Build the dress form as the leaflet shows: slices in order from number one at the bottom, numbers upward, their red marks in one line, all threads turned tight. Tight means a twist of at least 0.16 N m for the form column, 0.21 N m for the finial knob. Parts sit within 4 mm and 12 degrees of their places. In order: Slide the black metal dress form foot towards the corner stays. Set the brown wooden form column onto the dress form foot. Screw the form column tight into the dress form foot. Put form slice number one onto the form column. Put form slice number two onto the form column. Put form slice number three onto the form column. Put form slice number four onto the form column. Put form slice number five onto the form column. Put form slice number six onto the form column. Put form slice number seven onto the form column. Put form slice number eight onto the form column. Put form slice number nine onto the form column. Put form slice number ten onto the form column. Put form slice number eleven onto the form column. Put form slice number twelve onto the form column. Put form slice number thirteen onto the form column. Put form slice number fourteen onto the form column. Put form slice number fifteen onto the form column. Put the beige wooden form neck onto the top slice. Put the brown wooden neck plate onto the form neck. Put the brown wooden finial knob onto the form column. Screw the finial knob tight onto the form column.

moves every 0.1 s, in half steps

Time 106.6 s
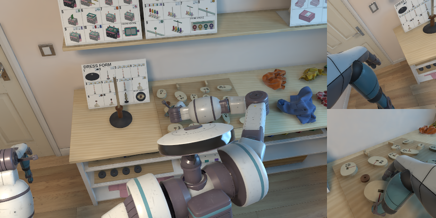C547 R518831556461582542572499569051t522510653i522607655m509555593e626755498 L355763409500600500538500407119t522514652i530370654m506370654e384791310

Rt500504500i500496500
Rt500504500i500496500
Rt500504500i500496500
Rt500499500i500501500
Rt500505500i500496500m500500499
Rt500510499i501490499m500499496
Rt500514499i501486499
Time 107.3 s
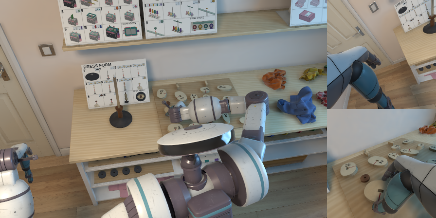C547 R518831556461582542572499569044t521514653i522602655m509554591e626755498 L355763409500600500538500407119t522514652i530370654m506370654e384791310

Rt501513499m500500496
R500494500t501516499i501485499m500500496
R500466500500498500500m500500496
R497434501500496500500m500500496e513466500
